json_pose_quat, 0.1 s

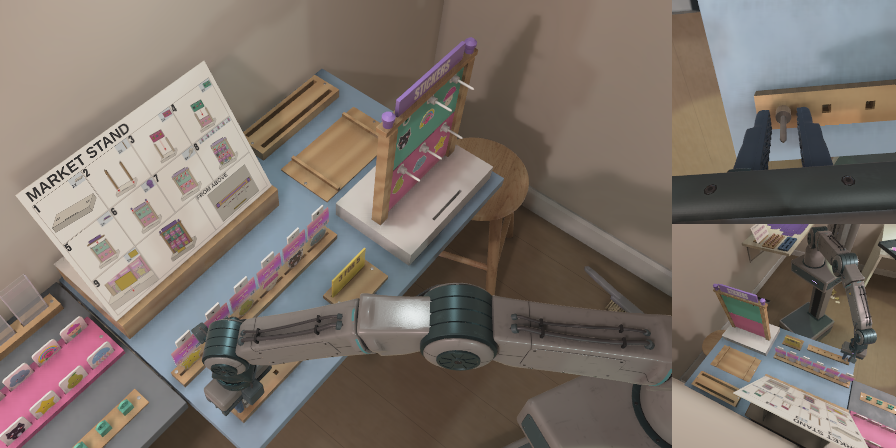R 403 615 35, 0 0 -100, 44 -90 0, 22. Base. Camera -56 643 1218, 52 -23 -83, -40 -92 1
{"arm": {"position": [0.403, 0.615, 0.035], "rotation": [0.001, 0.974, 0.228, 0.001], "gripper": 0.022}, "base": [0.000, 0.000, 0.000]}

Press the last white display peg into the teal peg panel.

{"arm": {"position": [0.404, 0.615, 0.035]}}
